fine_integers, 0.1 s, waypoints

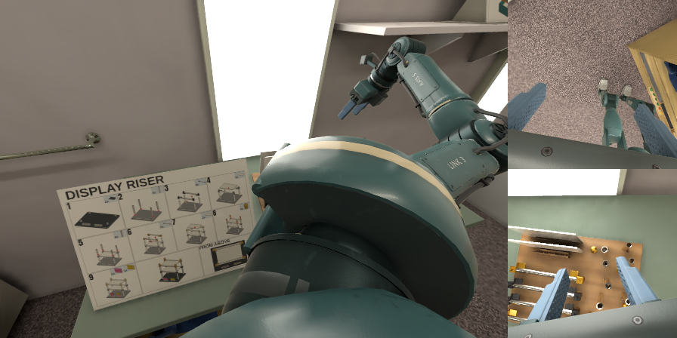R 61 -790 301, 39 -25 -89, -55 -84 0, 59. L 415 340 300, 0 0 -100, 0 -100 0, 110. Base. Head -64 38. Camera 67 -77 568, 34 -71 -62, -90 -44 0
6058,-78981,30141,28065,-8327,6871,5874,41490,33959,29960,31407,11,-12,11000,0,0,0,-11173,6691

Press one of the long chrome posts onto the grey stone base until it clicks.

6496,-79880,22141,28055,-7790,7299,2924,41503,33945,29913,31413,7,-6,11000,-30,-31,-2,-11128,6697
